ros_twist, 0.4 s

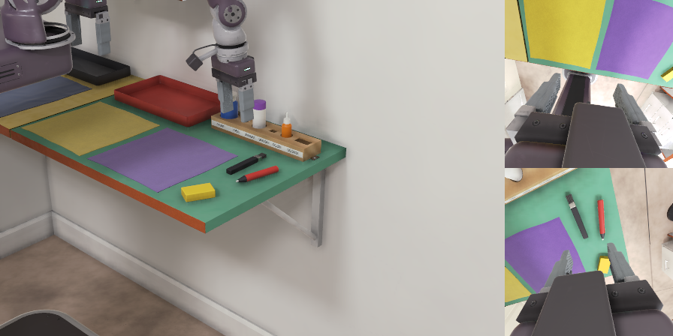R 394 -393 153, 7 -4 -100, -18 -98 2, 62. L 284 -37 254, 0 0 -100, 0 -100 0, 94. Base. Camera -727 -1430 767, 67 59 -44, 66 -75 0

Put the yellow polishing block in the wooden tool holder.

right_twist: {linear: {x: -0.095, y: -0.039, z: -0.060}, angular: {x: 0.26, y: 0.53, z: -0.37}}
right_gripper: {position: 0.062}
left_twist: {linear: {x: 0.000, y: 0.000, z: 0.000}, angular: {x: 0.00, y: 0.00, z: 0.00}}
left_gripper: {position: 0.094}
cmd_vel: {linear: {x: 0.000, y: 0.000}, angular: {z: 0.000}}
